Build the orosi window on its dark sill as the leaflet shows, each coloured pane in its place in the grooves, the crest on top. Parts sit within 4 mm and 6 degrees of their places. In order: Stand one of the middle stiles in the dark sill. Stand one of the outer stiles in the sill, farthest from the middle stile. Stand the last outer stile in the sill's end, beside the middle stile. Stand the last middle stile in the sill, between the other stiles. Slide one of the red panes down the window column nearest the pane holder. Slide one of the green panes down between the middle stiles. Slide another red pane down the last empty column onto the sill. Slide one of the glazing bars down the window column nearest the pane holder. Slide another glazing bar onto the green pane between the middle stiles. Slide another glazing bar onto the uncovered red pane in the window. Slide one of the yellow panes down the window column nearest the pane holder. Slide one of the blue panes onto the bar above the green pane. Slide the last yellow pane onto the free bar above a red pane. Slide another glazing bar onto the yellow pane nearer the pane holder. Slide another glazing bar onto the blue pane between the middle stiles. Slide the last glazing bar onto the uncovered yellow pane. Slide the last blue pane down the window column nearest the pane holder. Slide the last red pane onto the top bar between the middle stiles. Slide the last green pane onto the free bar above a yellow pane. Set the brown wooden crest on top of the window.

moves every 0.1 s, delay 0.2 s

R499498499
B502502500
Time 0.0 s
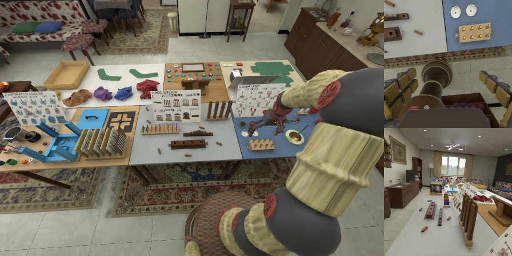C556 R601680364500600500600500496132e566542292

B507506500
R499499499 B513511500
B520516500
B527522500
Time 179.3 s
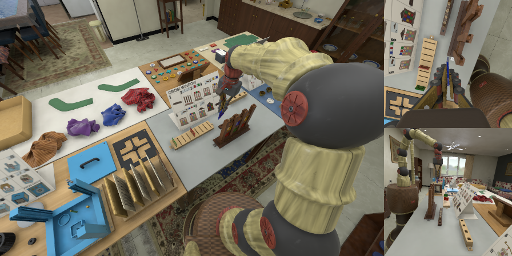C554 R544639386499600501572501431003e546537296

R515511501500508498500
hold
hold
hold
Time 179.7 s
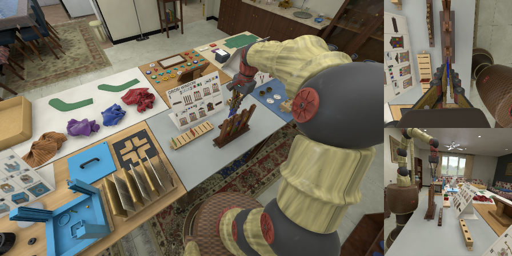C554 R557639385499600500553500415003e549538296

hold
hold
hold
hold
R502501502
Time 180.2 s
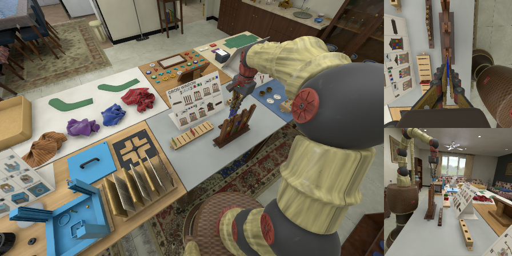C554 R557639385500600501553500415003e549537296

hold
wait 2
R501504503500500501500
R501509503
R501514502
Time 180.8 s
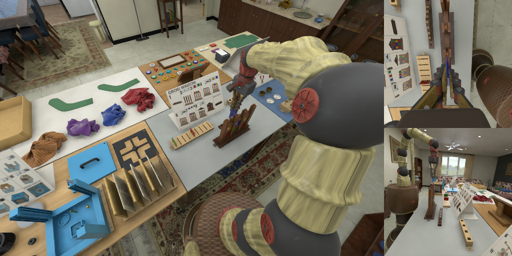C554 R557639385500600501553500415003e549538296

R501516502
R501520502
R501525502
R501531502
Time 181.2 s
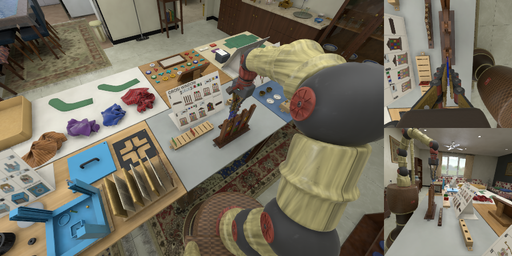C554 R557644385500600500553501415003e549538298

R501532502
R501525501
R501516501
R501507502
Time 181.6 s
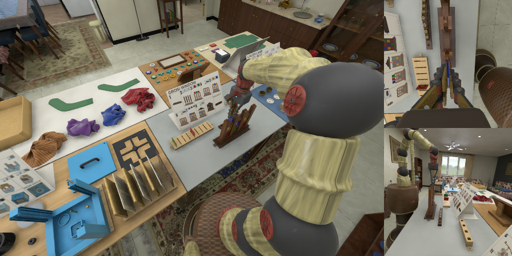C554 R557655386500600500553500415003e550541302

R501503502
hold
hold
hold
